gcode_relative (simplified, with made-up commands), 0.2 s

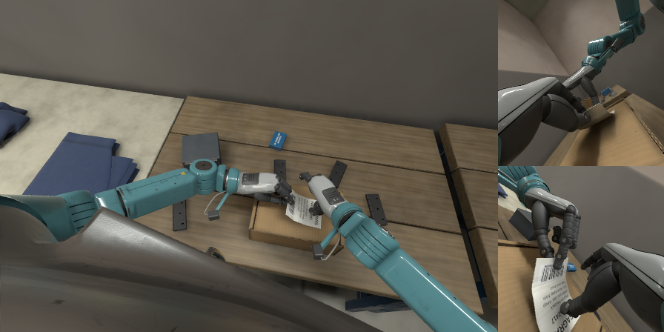R 411 -2 132, 32 27 -91, 70 58 42, 50, tips 15 2 124, 15 91 125, 6 44 74. L 368 37 138, 15 -73 -67, -28 62 -74, 0, tips 17 -42 123, 18 -52 125, 6 -45 63. Base. Head 23 57. Camera 87 27 711, 50 21 -84, 39 -92 0

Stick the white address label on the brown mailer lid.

T1 G91 G1 X0.2 Y0.1 Z-8.0 A0.0 B0.0 C0.0 S50.4
T2 G91 G1 X0.4 Y0.8 Z0.0 A0.0 B0.0 C0.0 S0.1
